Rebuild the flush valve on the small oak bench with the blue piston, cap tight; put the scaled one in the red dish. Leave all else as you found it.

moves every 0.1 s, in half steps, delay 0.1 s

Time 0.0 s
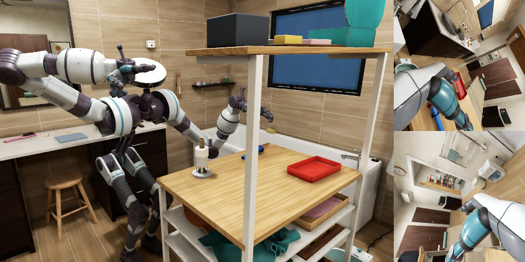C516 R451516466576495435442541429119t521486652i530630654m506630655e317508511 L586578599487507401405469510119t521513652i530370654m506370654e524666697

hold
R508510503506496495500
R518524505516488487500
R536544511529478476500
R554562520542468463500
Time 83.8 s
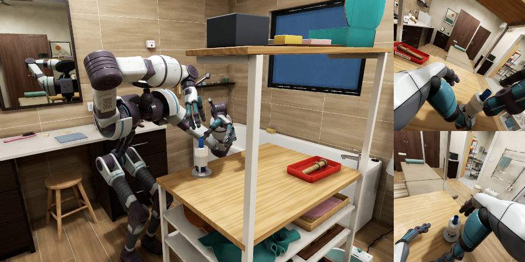C516 R503572543536593489480496402116t521490653i530625654m506627654e415510493 L523594542447552433422500562113t521509653i530377655m506376655e541653671

R495496553496488492500t500496499i500504499 Li500495499
R500500524 L501500498t500502499i500497499
L501500498
R500500500502500501500i500503499 Lt500501500
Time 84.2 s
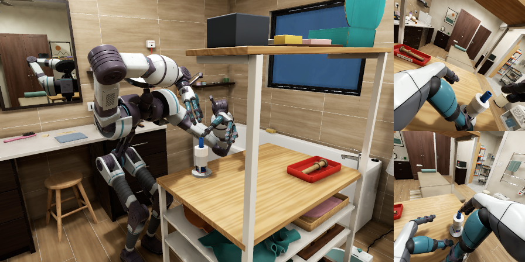C516 R503571550539591489486494401119t521486652i530625655m506630655e418507496 L523593543447553433422500562119t521513652i530372654m506370655e541652672

hold
hold
hold
hold
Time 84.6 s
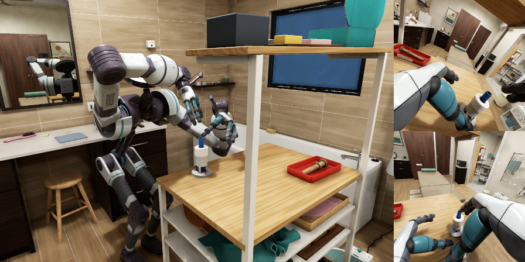C516 R502571550539591489486494401119t521486652i530628654m506630655e418507496 L523593543447553433422500562119t522514652i530371654m506370655e541652672

hold
hold
hold
hold
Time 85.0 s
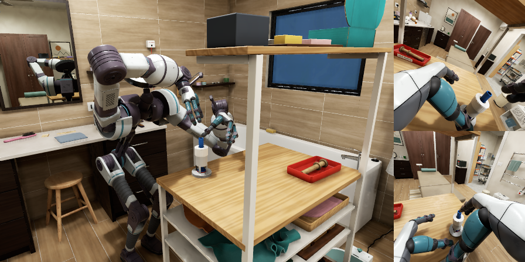C516 R502571550539591489486494401119t521486652i530628654m506630655e418507496 L523593543447553433422500562119t522514652i530371654m506370655e541652672

hold
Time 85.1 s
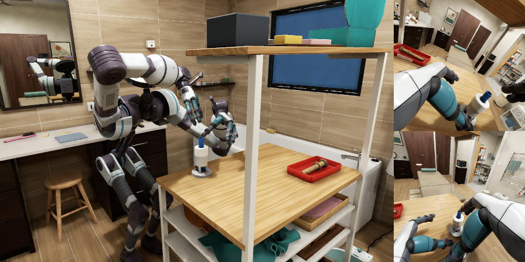C516 R502571550539591489486494401119t521486652i530628654m506630655e418507496 L523593543447553433422500562119t522514652i530371654m506370655e541652672

hold
hold
hold
hold
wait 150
done
